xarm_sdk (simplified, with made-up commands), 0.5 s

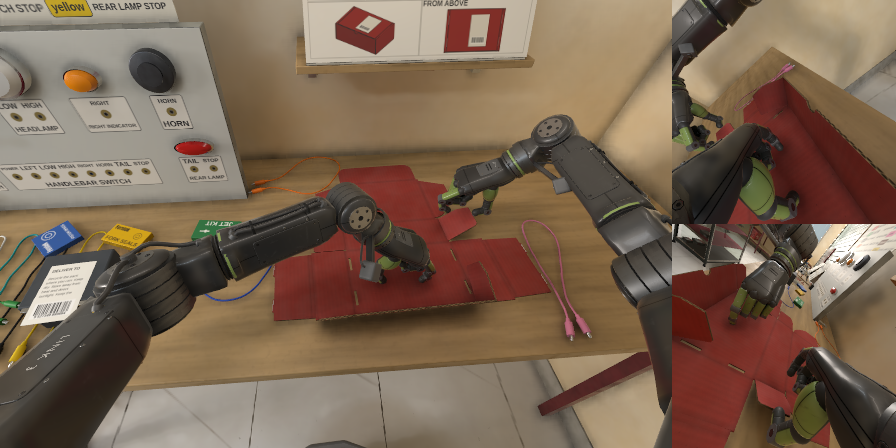R 551 -332 50, 2 10 -99, 12 99 10, 30, tips 17 16 107, 16 79 108, 6 44 74, -10 40 66, -22 40 59. L 421 -175 14, 1 -2 -100, 4 100 -2, 41, tips 12 -10 120, 15 -88 122, 6 -44 74, -10 -40 66, -21 -39 59. Base. Camera 98 -9 545, 67 -7 -74, -11 -99 0
right.set_servo_cartesian([551.1, -331.6, 50.2, 174.0, 0.6, 173.0])
right.set_gripper_position(268)
right.move_thumb(16.5, 15.8, 107.1)
right.move_index(16.0, 78.5, 108.1)
right.move_middle(6.4, 43.6, 73.9)
right.move_ring(-9.8, 40.1, 65.7)
right.move_little(-21.6, 39.6, 59.1)
left.set_servo_cartesian([421.3, -174.9, 13.6, -179.0, 0.5, 177.5])
left.set_gripper_position(361)
left.move_thumb(11.7, -9.9, 119.7)
left.move_index(14.7, -87.8, 122.1)
left.move_middle(6.3, -43.6, 74.4)
left.move_ring(-9.9, -39.9, 65.8)
left.move_little(-21.2, -39.2, 59.4)
base.move(0.0, 0.0, 0.0)

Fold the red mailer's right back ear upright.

right.set_servo_cartesian([550.7, -347.0, 26.4, 173.5, -0.3, 173.5])
right.set_gripper_position(269)
right.move_thumb(17.6, 15.2, 108.0)
right.move_index(16.0, 78.6, 108.1)
right.move_middle(6.4, 43.7, 73.7)
right.move_ring(-9.8, 39.9, 65.1)
right.move_little(-21.3, 39.6, 58.5)
left.set_servo_cartesian([421.8, -172.2, -4.1, -179.9, 0.1, 177.8])
left.move_thumb(12.7, -10.9, 119.7)
left.move_index(13.7, -90.9, 122.1)
left.move_middle(6.3, -43.6, 74.6)
left.move_ring(-9.9, -40.0, 65.7)
left.move_little(-21.1, -39.2, 59.2)
base.move(0.0, -0.3, 0.0)
